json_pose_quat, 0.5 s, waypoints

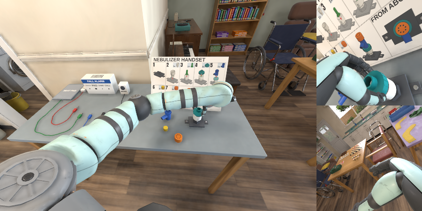R 385 -387 410, 93 27 -23, 21 -94 -28, 81, tips 13 -10 103, 18 89 104, 3 90 105. L 594 105 90, 1 -1 -100, -64 -77 0, 43, tips 14 -9 104, 18 -64 105, 3 -64 105. Base. Head 30 36. Camera 134 42 533, 61 40 -68, 50 -86 -7
{"right": {"position": [0.385, -0.387, 0.410], "rotation": [0.175, -0.784, 0.001, -0.596], "gripper": 0.081, "thumb": [0.013, -0.010, 0.103], "index": [0.018, 0.089, 0.104], "middle": [0.003, 0.090, 0.105]}, "left": {"position": [0.594, 0.105, 0.090], "rotation": [0.001, 0.941, -0.337, 0.005], "gripper": 0.043, "thumb": [0.014, -0.009, 0.104], "index": [0.018, -0.064, 0.105], "middle": [0.003, -0.064, 0.105]}, "base": [0.000, 0.000, 0.000], "head": [0.526, 0.637]}

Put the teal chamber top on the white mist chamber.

{"right": {"rotation": [0.175, -0.784, 0.000, -0.596]}, "left": {"position": [0.594, 0.105, 0.074], "gripper": 0.028, "thumb": [0.015, -0.029, 0.101], "index": [0.017, -0.051, 0.102], "middle": [0.003, -0.057, 0.103]}}
